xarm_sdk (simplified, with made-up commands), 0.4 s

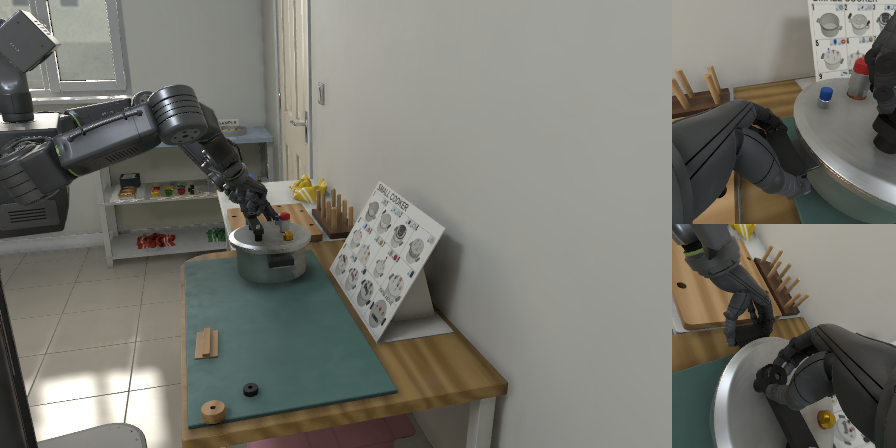R 564 -18 166, -1 0 -100, 93 37 -1, 19, tips 13 22 104, 20 54 105, 5 54 105, -8 34 48, -18 33 44. L 615 59 92, -10 -64 -77, -99 16 0, 60, tips 13 -3 104, 18 -76 105, 4 -76 105, -11 -76 102, -23 -77 91. Base. Camera 184 -1386 624, 40 86 -33, 91 -42 0
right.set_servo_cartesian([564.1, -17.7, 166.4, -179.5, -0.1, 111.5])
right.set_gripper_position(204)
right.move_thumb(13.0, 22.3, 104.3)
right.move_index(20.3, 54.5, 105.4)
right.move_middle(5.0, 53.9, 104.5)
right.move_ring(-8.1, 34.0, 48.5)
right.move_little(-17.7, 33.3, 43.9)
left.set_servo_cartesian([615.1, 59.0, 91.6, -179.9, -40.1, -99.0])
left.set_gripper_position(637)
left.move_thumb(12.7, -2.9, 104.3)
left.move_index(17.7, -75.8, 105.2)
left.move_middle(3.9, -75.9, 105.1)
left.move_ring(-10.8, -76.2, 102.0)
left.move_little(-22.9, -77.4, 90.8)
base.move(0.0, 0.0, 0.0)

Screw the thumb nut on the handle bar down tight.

right.set_servo_cartesian([564.4, -16.3, 170.0, -180.1, 0.1, 98.1])
right.set_gripper_position(216)
right.move_thumb(12.8, 21.3, 104.5)
right.move_index(19.6, 55.3, 105.7)
right.move_middle(5.5, 53.8, 104.8)
right.move_ring(-8.1, 33.6, 49.8)
right.move_little(-17.5, 33.3, 43.8)
left.set_servo_cartesian([615.0, 59.3, 91.8, -180.0, -40.1, -99.0])
left.set_gripper_position(479)
left.move_thumb(12.6, -7.0, 104.7)
left.move_index(17.3, -71.6, 105.7)
left.move_middle(2.9, -74.0, 105.1)
left.move_ring(-10.0, -76.6, 101.9)
left.move_little(-22.8, -77.5, 91.1)
